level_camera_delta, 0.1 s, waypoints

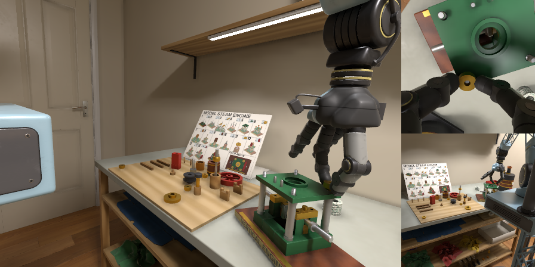R 265 132 369, 0 100 4, 9 -4 99, 18, tips 0 -23 176, 30 125 157, 0 19 177, -30 126 155. Camera 1096, 1 15 99, 100 -5 0

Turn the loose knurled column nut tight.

R500499499499569500485t500501500i500501499m500480491r500500500
